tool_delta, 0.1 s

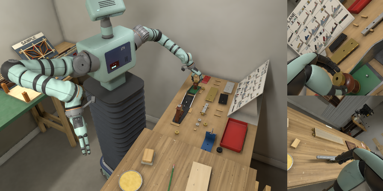R -252 660 533, 1 100 0, 29 0 -96, 81, tips 13 -10 103, 18 89 104, 3 90 105. L 362 995 1369, -1 100 -1, -92 0 39, 31, tips 13 -18 104, 20 -61 105, 6 -62 105. Base. Camera 1081, -3 63 77, 100 5 0

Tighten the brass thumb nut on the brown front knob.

R500500500500500500500 L499499499501500447493t500497500i500505500m500505500 B500500500
